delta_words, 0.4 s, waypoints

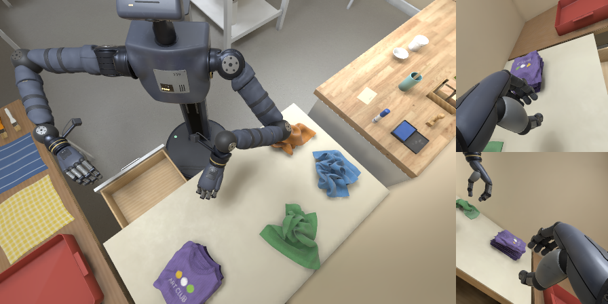R -475 788 235, 49 76 -42, 57 -65 -51, 44, tips 15 17 124, 21 76 125, 4 76 125, -13 77 121, -28 79 109. L -74 816 195, -13 99 -9, 37 14 92, 25, tips 15 -27 124, 21 -67 125, 4 -66 125, -13 -67 122, -28 -69 110. Base. Camera 1839, 2 92 38, 100 -2 0

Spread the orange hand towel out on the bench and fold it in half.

R right 2 up 1t500500500m500500500r500500500l500499500 L right 2 tipaway 0 open 1t500501500i500500500m500500500r500500500l500500500 B500500578
